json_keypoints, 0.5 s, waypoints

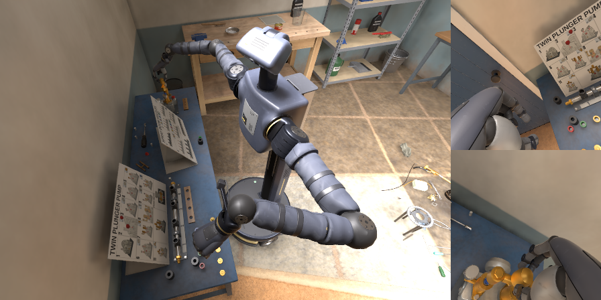R 404 -765 1041, 0 3 -100, 95 -31 0, 21, tips 15 29 124, 24 65 125, 5 66 125, -10 43 56, -22 42 51. L 451 400 1152, 0 0 -100, -100 0 0, 11, tips 15 -28 125, 15 -65 126, 6 -43 74, -10 -40 66, -21 -39 60. Base. Camera 453 619 1860, -21 -60 -77, -93 37 -4
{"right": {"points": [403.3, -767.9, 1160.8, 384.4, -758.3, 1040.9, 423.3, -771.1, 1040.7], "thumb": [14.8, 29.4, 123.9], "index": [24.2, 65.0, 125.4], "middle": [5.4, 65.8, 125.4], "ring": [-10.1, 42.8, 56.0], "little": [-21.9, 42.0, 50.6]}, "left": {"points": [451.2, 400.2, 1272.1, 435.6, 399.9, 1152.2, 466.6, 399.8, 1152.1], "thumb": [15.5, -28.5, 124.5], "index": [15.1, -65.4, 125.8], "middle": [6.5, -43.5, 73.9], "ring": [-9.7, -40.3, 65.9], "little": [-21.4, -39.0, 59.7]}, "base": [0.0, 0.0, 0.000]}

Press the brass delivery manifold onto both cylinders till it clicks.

{"right": {"points": [403.0, -769.1, 1145.6, 391.2, -762.2, 1025.7, 415.9, -770.4, 1025.6], "thumb": [18.8, 54.4, 114.8], "index": [22.0, 51.3, 121.2], "middle": [5.3, 52.1, 120.1], "ring": [-10.5, 42.3, 55.6], "little": [-21.5, 42.0, 50.5]}, "left": {"points": [450.8, 401.0, 1272.1, 435.1, 400.6, 1152.1, 466.1, 400.5, 1152.0], "thumb": [15.4, -28.4, 124.5], "index": [15.0, -65.1, 125.8], "middle": [6.4, -43.6, 74.0], "ring": [-9.7, -40.2, 66.0], "little": [-21.3, -39.0, 59.8]}}
